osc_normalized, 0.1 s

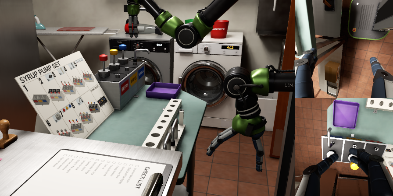R 615 -414 1106, 0 -3 -100, -17 98 -3, 27, tips 0 -22 145, 12 22 147, -12 22 147. L 130 218 846, 25 0 -97, -97 3 -25, 126, tips 0 75 145, 12 -74 147, -12 -74 147. Base. Camera 181 1076 1340, 23 -91 -34, -97 -24 -1

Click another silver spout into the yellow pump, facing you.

[-0.054, 0.140, -0.031, 0.002, 0.000, 0.095, 0.54, 0.000, 0.000, 0.000, 0.000, 0.000, 0.000, 0.000, 0.000, 0.000, 0.000, 0.000, 0.000, 0.000, 0.000, 0.000, -1.00, 0.000, 0.000, 0.000, 0.000, 0.000, 0.000, 0.000, 0.000, 0.000, 0.000, 0.000, 0.000]
